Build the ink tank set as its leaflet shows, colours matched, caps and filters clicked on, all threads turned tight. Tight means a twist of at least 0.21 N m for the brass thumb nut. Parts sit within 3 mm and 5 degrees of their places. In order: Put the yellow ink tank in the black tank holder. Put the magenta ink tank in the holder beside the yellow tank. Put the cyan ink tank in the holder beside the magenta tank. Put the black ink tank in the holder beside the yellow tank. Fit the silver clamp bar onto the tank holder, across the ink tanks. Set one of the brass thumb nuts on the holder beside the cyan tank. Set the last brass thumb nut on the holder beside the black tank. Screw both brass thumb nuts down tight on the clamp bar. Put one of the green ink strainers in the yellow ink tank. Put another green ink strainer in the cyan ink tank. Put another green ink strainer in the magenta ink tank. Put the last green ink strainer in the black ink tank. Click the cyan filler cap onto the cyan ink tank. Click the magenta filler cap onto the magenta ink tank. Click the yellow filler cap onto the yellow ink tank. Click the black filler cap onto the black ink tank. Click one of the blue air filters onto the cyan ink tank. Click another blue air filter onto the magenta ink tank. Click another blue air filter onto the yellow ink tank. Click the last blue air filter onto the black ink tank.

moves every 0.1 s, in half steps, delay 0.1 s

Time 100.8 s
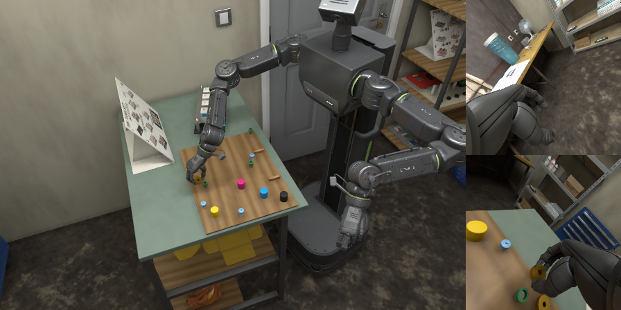C543 R447761495499600500415499447021t513522604i520556605m505555605r492534549l482534544e482691578 L566724394499600501539500592039t513487604i519436605m505435605r491466556l482467550e649677437

R487474662500510497500l500501499
R487476662502512499500r499501499
R487476662502512499500
R487476662502512499500e526476637
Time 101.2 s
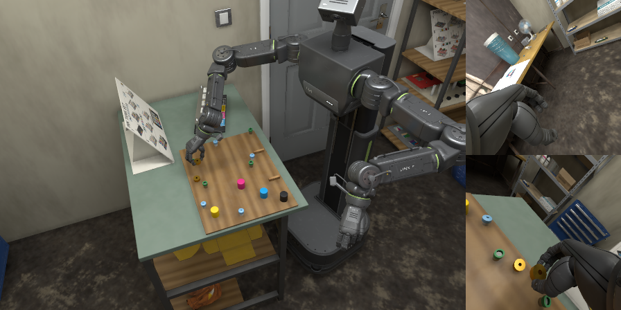C543 R445757519499600500412499452021t513522604i520556605m505555604r492535547l482535543e480686601 L566724394499600501539500592039t513487604i519436605m505435605r491466556l482467550e649677437

R485476663500512500500e535474632
R487478662500512500500
R487478662500512500500
R487478662502512499500
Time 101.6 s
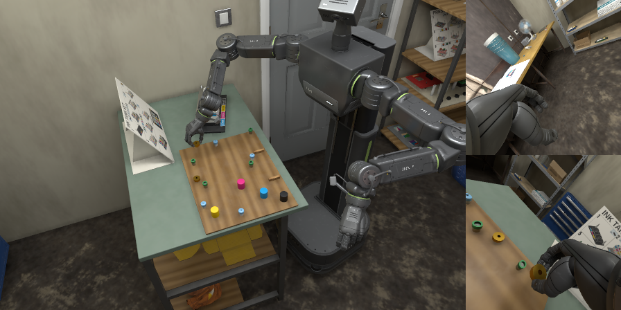C543 R443753543499600500409499458021t513522604i520556605m505555604r491535547l482535543e485683622 L566724394499600501539500592039t513487604i519436605m505435605r491466556l482467550e649677437

R487476662502510499500
R487476662502510499500
R487476659502510499500
R488482651500510500500
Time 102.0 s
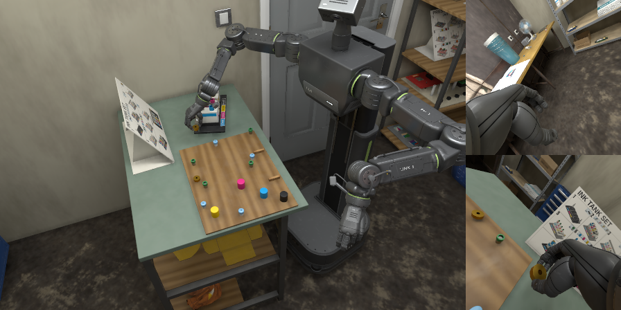C543 R440750568499600500407499463021t513522604i520556605m505555604r491535547l482535543e495681641 L566724394500600501539500592039t513487604i519436605m505435605r491466556l482467550e649677437

R489500624500510500500
R493520592
R498526554
R499518527
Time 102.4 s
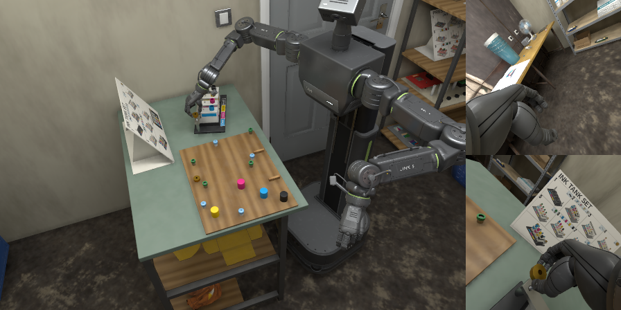C543 R439749588500600500405499467021t513522604i520556605m505555604r491535547l482535543e505680652 L566724394499600500539500592039t513487604i519436605m505435605r491466556l482467550e649677437

hold
hold
hold
hold
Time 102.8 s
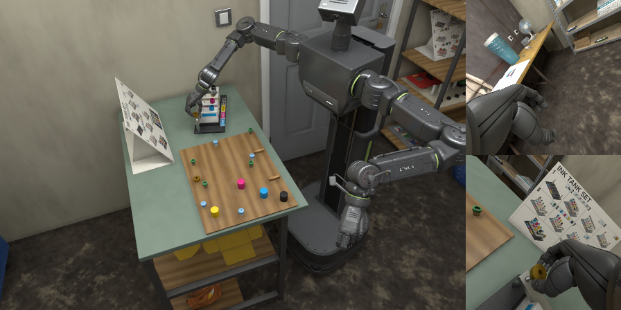C543 R438751591500600500405500468021t513522604i520556605m505555604r491535547l482535543e506680653 L566724394500600501539500592039t513487604i519436605m505435605r491466556l482467550e649677437

hold
hold
R502498499
hold
R502498499
R502500499
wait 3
